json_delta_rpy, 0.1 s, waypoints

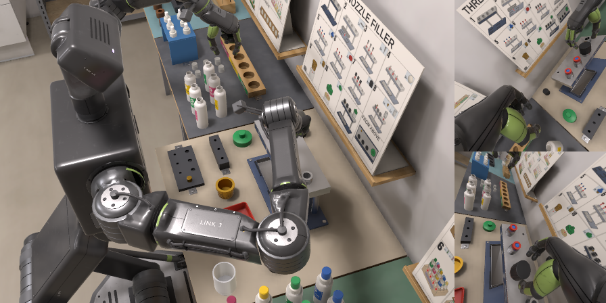R 454 -20 243, 0 0 -100, 61 79 0, 50, tips 15 14 124, 24 79 125, 6 79 125, -10 40 66, -22 39 60. L 392 303 317, 0 0 -100, -94 34 0, 21, tips 16 -22 124, 15 -72 126, 7 -43 74, -10 -41 66, -21 -39 59. Base. Camera 126 -814 1151, 15 66 -74, 96 -27 -5

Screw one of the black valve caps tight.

{"right": {"position": {"x": 0.2, "y": 0.2, "z": 0.2}, "rotation": {"roll": 0.2, "pitch": 0.2, "yaw": -0.2}, "grip": 0.51, "thumb": {"thumb_x": -0.3, "thumb_y": 0.5, "thumb_z": 0.2}, "index": {"index_x": 0.1, "index_y": 0.1, "index_z": 0.0}, "middle": {"middle_x": 0.0, "middle_y": 0.2, "middle_z": 0.0}, "ring": {"ring_x": 0.0, "ring_y": 0.0, "ring_z": 0.1}, "little": {"little_x": 0.6, "little_y": -0.6, "little_z": -1.0}}, "left": {"position": {"x": 0.1, "y": -0.1, "z": -0.4}, "rotation": {"roll": -0.3, "pitch": 0.2, "yaw": 0.0}, "grip": 0.23, "thumb": {"thumb_x": -0.1, "thumb_y": -0.1, "thumb_z": 0.0}, "index": {"index_x": 0.8, "index_y": -0.5, "index_z": 0.1}, "middle": {"middle_x": -0.1, "middle_y": -0.2, "middle_z": -0.2}, "ring": {"ring_x": 0.0, "ring_y": 0.0, "ring_z": 0.2}, "little": {"little_x": 0.2, "little_y": -0.1, "little_z": -0.1}}, "base": {"forward": -0.4, "left": -0.3, "turn_left": 0.0}}
